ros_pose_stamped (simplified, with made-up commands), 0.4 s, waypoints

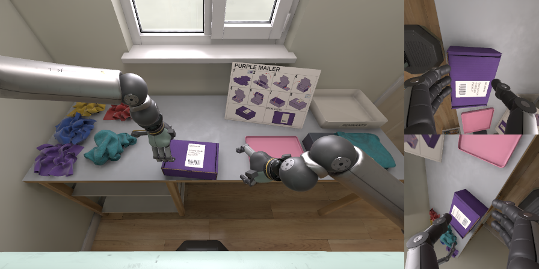R 424 -149 937, 55 28 -79, -70 -36 -61, 75, tips 0 -47 145, 23 45 147, 0 45 147, -23 45 147. L 504 130 916, 15 -12 -98, 98 -9 16, 75, tips 0 47 145, 23 -46 147, 0 -46 147, -23 -45 147. Base. Head 0 52. Camera 130 0 1480, 61 0 -79, 0 -100 0
right_pose: {position: {x: 0.4237, y: -0.1495, z: 0.9369}, orientation: {x: -0.807, y: 0.493, z: -0.169, w: 0.278}}
right_gripper: {position: 0.0747}
right_thumb: {thumb_x: 0.0000, thumb_y: -0.0470, thumb_z: 0.1452}
right_index: {index_x: 0.0230, index_y: 0.0454, index_z: 0.1468}
right_middle: {middle_x: 0.0000, middle_y: 0.0455, middle_z: 0.1470}
right_ring: {ring_x: -0.0230, ring_y: 0.0450, ring_z: 0.1467}
left_pose: {position: {x: 0.5040, y: 0.1299, z: 0.9163}, orientation: {x: 0.737, y: 0.669, z: 0.017, w: 0.094}}
left_gripper: {position: 0.0747}
left_thumb: {thumb_x: 0.0000, thumb_y: 0.0466, thumb_z: 0.1451}
left_index: {index_x: 0.0230, index_y: -0.0459, index_z: 0.1467}
left_middle: {middle_x: 0.0000, middle_y: -0.0458, middle_z: 0.1466}
left_ring: {ring_x: -0.0230, ring_y: -0.0454, ring_z: 0.1466}
base: {forward: 0.0000, left: 0.0000, turn_left: 0.000}
head: {pan: -0.001, tilt: 0.908}

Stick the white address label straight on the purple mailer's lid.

right_pose: {position: {x: 0.4241, y: -0.1507, z: 0.9363}, orientation: {x: -0.806, y: 0.493, z: -0.170, w: 0.279}}
right_gripper: {position: 0.0754}
right_thumb: {thumb_x: 0.0000, thumb_y: -0.0474, thumb_z: 0.1452}
right_index: {index_x: 0.0230, index_y: 0.0458, index_z: 0.1468}
right_middle: {middle_x: 0.0000, middle_y: 0.0458, middle_z: 0.1470}
right_ring: {ring_x: -0.0230, ring_y: 0.0459, ring_z: 0.1466}
left_pose: {position: {x: 0.5010, y: 0.2224, z: 0.9405}, orientation: {x: 0.735, y: 0.667, z: -0.025, w: 0.118}}
left_gripper: {position: 0.0756}
left_thumb: {thumb_x: 0.0000, thumb_y: 0.0473, thumb_z: 0.1451}
left_index: {index_x: 0.0230, index_y: -0.0461, index_z: 0.1466}
left_middle: {middle_x: 0.0000, middle_y: -0.0463, middle_z: 0.1466}
left_ring: {ring_x: -0.0230, ring_y: -0.0450, ring_z: 0.1473}
base: {forward: -0.0003, left: 0.0000, turn_left: 0.000}
head: {pan: -0.003, tilt: 0.906}
